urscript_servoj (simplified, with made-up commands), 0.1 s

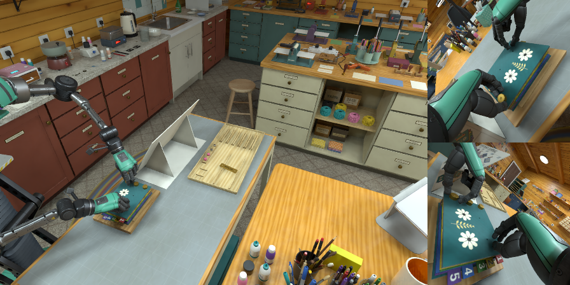R joints 28 14 -49 84 23 -31 5, 519 77 81, 32 28 -90, 66 62 43, 2, tips 15 39 124, 23 56 126, 6 56 126, -10 40 66, -21 39 60. L joints 47 65 -71 101 67 -36 0, 468 236 78, 1 2 -100, -81 59 1, 20, tips 17 -30 125, 24 -68 126, 6 -62 126, -10 -40 66, -22 -39 60. Torso joints 352. Base. Camera 988 -568 977, -12 78 -61, 99 17 1
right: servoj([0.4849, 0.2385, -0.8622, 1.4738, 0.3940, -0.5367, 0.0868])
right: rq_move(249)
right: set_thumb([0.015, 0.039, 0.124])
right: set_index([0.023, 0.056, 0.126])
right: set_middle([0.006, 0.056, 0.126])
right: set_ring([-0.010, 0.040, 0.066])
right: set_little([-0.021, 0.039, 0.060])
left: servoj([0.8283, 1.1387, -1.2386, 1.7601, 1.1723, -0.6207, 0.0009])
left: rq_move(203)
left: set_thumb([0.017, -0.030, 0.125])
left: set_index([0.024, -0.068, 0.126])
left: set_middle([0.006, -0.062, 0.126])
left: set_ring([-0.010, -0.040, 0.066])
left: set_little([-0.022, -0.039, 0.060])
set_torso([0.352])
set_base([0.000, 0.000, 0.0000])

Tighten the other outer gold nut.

right: servoj([0.4879, 0.2371, -0.8671, 1.4551, 0.4007, -0.5315, 0.0818])
right: rq_move(213)
right: set_thumb([0.014, 0.025, 0.127])
right: set_index([0.023, 0.055, 0.125])
right: set_middle([0.006, 0.055, 0.126])
right: set_ring([-0.010, 0.041, 0.066])
left: servoj([0.8537, 1.1042, -1.2442, 1.6540, 1.4992, -0.6538, -0.4839])
left: rq_move(247)
left: set_thumb([0.016, -0.037, 0.124])
left: set_index([0.024, -0.067, 0.126])
left: set_middle([0.006, -0.061, 0.125])
left: set_little([-0.021, -0.039, 0.060])
set_base([0.000, 0.000, -0.0003])
